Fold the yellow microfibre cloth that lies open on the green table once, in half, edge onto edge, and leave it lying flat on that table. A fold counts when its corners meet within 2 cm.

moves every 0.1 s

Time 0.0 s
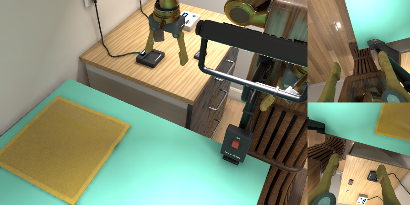C546 R507635421501600501413500550100e572538429 L575630359500600500413500550100e647570338

R501500501500500500495 L502500501
R493501503499501501500
R482504505499502501491
R466509508498503502500
R451514511497504502492
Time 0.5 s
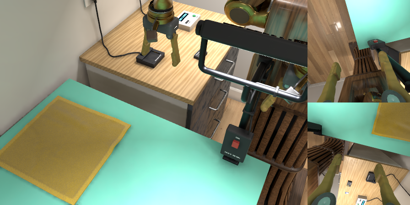C546 R501636422500600500414500552083e567538430 L575630359500600500413500550100e648570338

R440518513496504503500
R435521515496505504493e427518494 L500499502
R433523515496505504500e428523495
R433524515496505504492e430527496
R433525515496505504500e432531499
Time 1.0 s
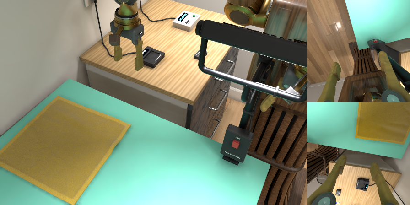C546 R477645426496600494418500557064e543542432 L575630359500600500413500550100e648570338

R433526515496505505492e434535501
R434528515496505505500e437538502
R435529515496505505492e439542503
R435530515496506504500e442546503
R435531515496506504493e444551504
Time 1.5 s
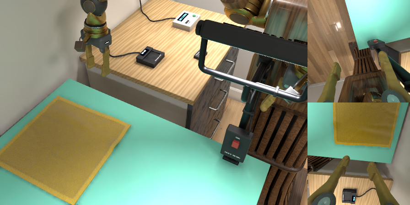C546 R451656431491599490422500562046e520553437 L575630359500600500413500550100e648570338

R436532514495505504500e447555505
R438534514495505505500
R440536513495505505500
R441538513496505505500
R443541513496505505500
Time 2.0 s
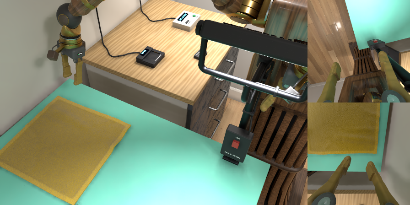C546 R427670436486598485426500567042e502572443 L575630359500600500413500550100e648570338

R447544513496505504497
R455544512496505504500
R464543510496505504500
R476538508496505504500
R486532505496505504500
